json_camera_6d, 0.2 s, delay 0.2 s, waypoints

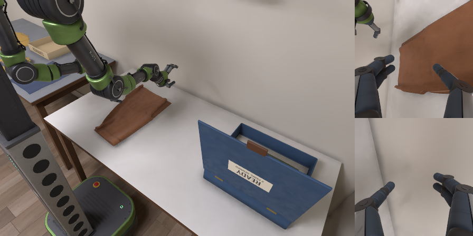R -21 -262 1416, 56 -35 75, 8 -88 -47, 81, tips 0 -50 146, 12 48 147, -12 48 147. L -319 -143 1390, 80 39 45, -49 86 13, 80, tips 0 49 146, 12 -48 147, -12 -48 147. Base. Camera 965, 2 -74 -67
{"right": {"position": [-0.021, -0.262, 1.416], "rotation": [-0.824, -0.326, 0.463, 0.083, -0.878, -0.471], "gripper": 0.081, "thumb": [0.000, -0.050, 0.146], "index": [0.012, 0.048, 0.147], "middle": [-0.012, 0.048, 0.147]}, "left": {"position": [-0.319, -0.143, 1.390], "rotation": [0.335, 0.326, -0.884, -0.494, 0.860, 0.130], "gripper": 0.080, "thumb": [0.000, 0.049, 0.146], "index": [0.012, -0.048, 0.147], "middle": [-0.012, -0.048, 0.147]}, "base": [0.000, 0.000, 0.000]}

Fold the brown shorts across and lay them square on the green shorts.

{"right": {"position": [-0.046, -0.260, 1.423], "rotation": [-0.910, -0.043, 0.413, -0.123, -0.922, -0.366], "gripper": 0.081, "thumb": [0.000, -0.050, 0.146], "index": [0.012, 0.049, 0.147], "middle": [-0.012, 0.049, 0.147]}, "left": {"position": [-0.312, -0.146, 1.392], "rotation": [0.131, 0.504, -0.854, -0.549, 0.754, 0.361], "gripper": 0.081, "thumb": [0.000, 0.050, 0.146], "index": [0.012, -0.049, 0.147], "middle": [-0.012, -0.048, 0.147]}, "base": [0.000, 0.000, -0.001]}
